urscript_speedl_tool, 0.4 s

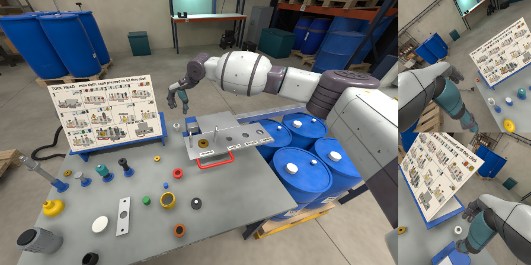R -105 441 643, -4 99 -9, -74 3 68, 65, tips 21 15 153, 34 100 155, 9 100 155. L -648 213 267, 0 100 0, 25 0 -97, 119, tips 21 14 152, 30 -130 154, 6 -130 154. Base. Head -14 44. Camera 646, 0 69 72, 100 0 0

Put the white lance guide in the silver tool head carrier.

speedl(in_tool([-0.049, 0.143, 0.170, 0.01, 0.08, -0.50]), a=5) # right
rq_move(116) # right
set_thumb([0.000, 0.000, 0.000]) # right
set_index([0.000, 0.000, 0.000]) # right
set_middle([0.000, 0.000, 0.000]) # right
speedl(in_tool([0.000, 0.000, 0.000, 0.00, 0.00, 0.00]), a=5) # left
rq_move(0) # left
set_thumb([0.000, 0.000, 0.000]) # left
set_index([0.000, 0.000, 0.000]) # left
set_middle([0.000, 0.000, 0.000]) # left
set_base([0.000, 0.000, 0.000])
set_head([0.00, 0.00])
